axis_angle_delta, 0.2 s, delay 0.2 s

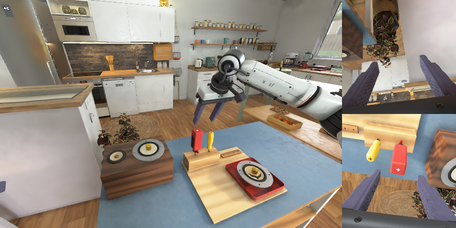R 514 -422 319, 37 -7 -93, 20 98 0, 72. L 536 246 306, 74 -20 -64, 26 97 0, 80. Base. Camera 149 -46 599, 77 -45 -45, -50 -87 0

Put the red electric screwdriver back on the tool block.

done
